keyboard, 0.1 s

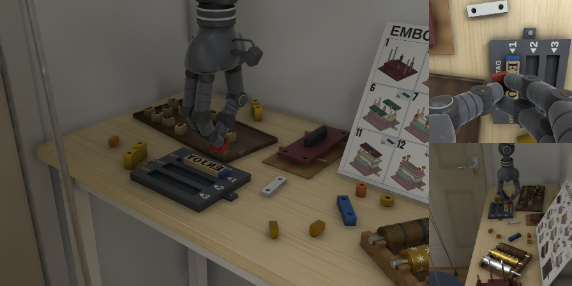R -2 341 770, -1 100 0, -71 -1 -70, 0, tips 0 -8 176, 15 14 179, -15 5 176. Base. Camera 423, -1 43 90, 100 2 0

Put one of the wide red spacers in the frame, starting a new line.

> a7 f2 s12 e1
